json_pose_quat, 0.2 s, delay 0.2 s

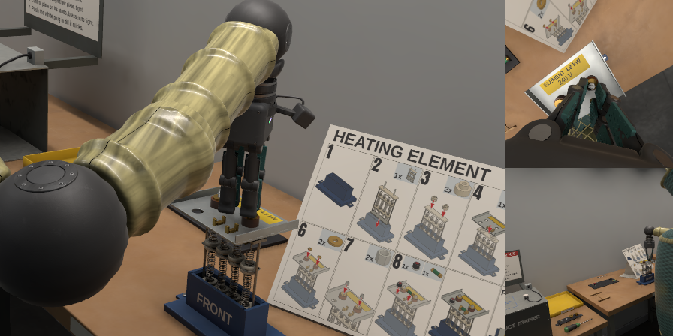R 719 -342 215, 0 2 -100, -66 -75 -2, 16. Camera 169 -1254 646, 49 80 -34, 86 -50 9
{"arm": {"position": [0.719, -0.342, 0.215], "rotation": [0.010, -0.935, 0.353, 0.003], "gripper": 0.016}}

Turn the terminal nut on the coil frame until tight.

{"arm": {"position": [0.716, -0.354, 0.215], "rotation": [0.010, -0.999, -0.050, 0.004]}}
